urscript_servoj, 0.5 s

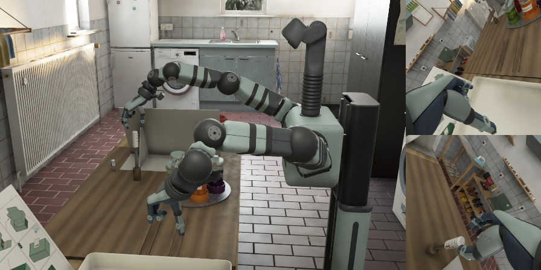R joints 120 4 48 32 49 -42 -64, 697 -127 245, 0 -1 -100, 92 40 0, 39, tips 13 13 104, 20 65 106, 5 65 105, -8 34 55. L joints 160 62 19 59 67 -50 -123, 449 548 212, 0 0 -100, -87 50 0, 55, tips 12 7 104, 12 -86 105, 5 -36 62, -8 -34 55. Torso joints 635. Base. Camera 277 1408 720, 9 -95 -31, -100 -10 0
servoj([2.1026, 0.0691, 0.8338, 0.5565, 0.8474, -0.7386, -1.1172]) # right
rq_move(131) # right
set_thumb([0.013, 0.013, 0.104]) # right
set_index([0.020, 0.065, 0.106]) # right
set_middle([0.005, 0.065, 0.105]) # right
set_ring([-0.008, 0.034, 0.055]) # right
servoj([2.7853, 1.0803, 0.3242, 1.0235, 1.1721, -0.8808, -2.1431]) # left
rq_move(80) # left
set_thumb([0.012, 0.007, 0.104]) # left
set_index([0.012, -0.086, 0.105]) # left
set_middle([0.005, -0.036, 0.062]) # left
set_ring([-0.008, -0.034, 0.055]) # left
set_torso([0.635])
set_base([0.000, 0.000, 0.0000])

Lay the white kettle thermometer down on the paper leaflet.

servoj([2.0934, 0.1454, 0.9225, 0.6903, 0.8608, -0.6097, -1.1154]) # right
rq_move(129) # right
servoj([2.7845, 1.0800, 0.3243, 1.0225, 1.1714, -0.8812, -2.1428]) # left
set_thumb([0.012, 0.008, 0.104]) # left
set_index([0.012, -0.085, 0.105]) # left
set_base([0.000, 0.000, -0.0001])
